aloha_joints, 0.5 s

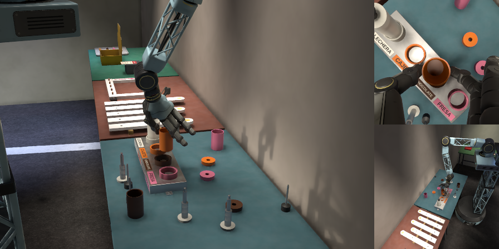R joints 5 83 24 116 -163 40 -141, 560 215 937, 36 19 -91, 50 -87 1, 49, tips 0 -38 176, 30 106 172, 0 34 178, -30 103 174. Torso joints 938. Camera -91 -1154 1576, 44 81 -37, 88 -48 1
[0.081, 1.442, 0.419, 2.031, -2.850, 0.706, -2.457, 0.32, 0.000, -0.038, 0.176, 0.030, 0.106, 0.172, 0.000, 0.034, 0.178, -0.030, 0.103, 0.174, 0.938]

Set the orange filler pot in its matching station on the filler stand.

[-0.007, 1.444, 0.450, 1.992, -2.757, 0.708, -2.462, 0.23, 0.000, -0.024, 0.173, 0.030, 0.109, 0.170, 0.000, 0.013, 0.172, -0.030, 0.109, 0.169, 0.933]
